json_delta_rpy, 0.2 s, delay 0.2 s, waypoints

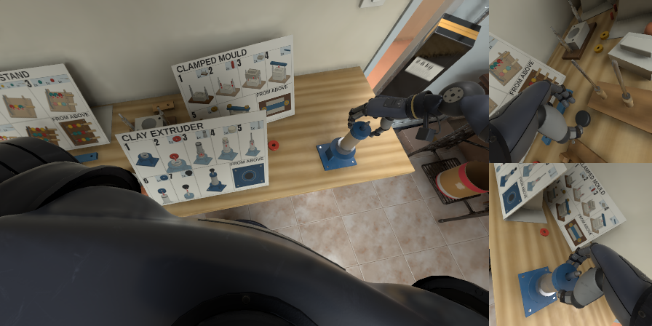R 539 -223 202, 0 0 -100, 29 96 0, 49, tips 15 15 124, 24 79 125, 6 78 125, -10 42 56, -22 41 51. L 132 678 70, 0 0 -100, -99 16 0, 45, tips 15 -17 125, 23 -77 126, 6 -77 125, -10 -40 66, -22 -39 59. Base. Head 18 68. Camera 103 17 759, 36 12 -93, 31 -95 0

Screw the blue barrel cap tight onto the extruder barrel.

{"right": {"position": {"x": 0.1, "y": 0.1, "z": -1.1}, "rotation": {"roll": -0.2, "pitch": -0.1, "yaw": -28.5}, "grip": 0.35, "thumb": {"thumb_x": 2.2, "thumb_y": 21.1, "thumb_z": -3.9}, "index": {"index_x": -1.2, "index_y": -9.3, "index_z": -1.2}, "middle": {"middle_x": 0.0, "middle_y": -10.3, "middle_z": -2.4}, "ring": {"ring_x": -0.9, "ring_y": 0.7, "ring_z": -0.8}, "little": {"little_x": 0.6, "little_y": -0.8, "little_z": 0.7}}, "left": {"position": {"x": 0.7, "y": 0.8, "z": -0.4}, "rotation": {"roll": 0.2, "pitch": 0.1, "yaw": -0.2}, "grip": 0.46, "thumb": {"thumb_x": 0.2, "thumb_y": 0.0, "thumb_z": 0.0}, "index": {"index_x": 0.0, "index_y": -0.5, "index_z": -0.4}, "middle": {"middle_x": 0.0, "middle_y": -0.7, "middle_z": 0.6}, "ring": {"ring_x": -0.1, "ring_y": 0.2, "ring_z": -0.5}, "little": {"little_x": 0.5, "little_y": 0.2, "little_z": -1.0}}, "head": {"pan": 0.1, "tilt": -0.5}}
